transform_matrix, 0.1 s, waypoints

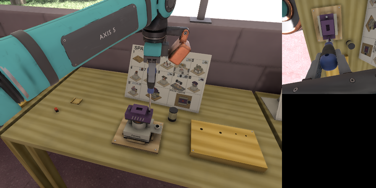R 589 -158 1153, 0 0 -100, 96 28 0, 31. Camera 138 -316 1434, 73 32 -60, 41 -91 1
matrix: -0.281 0.960 0.003 0.589 0.960 0.281 -0.003 -0.158 -0.004 0.002 -1.000 1.153; gripper: 0.031

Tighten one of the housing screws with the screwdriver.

matrix: 0.717 0.697 0.000 0.589 0.697 -0.717 -0.004 -0.158 -0.003 0.003 -1.000 1.152; gripper: 0.022
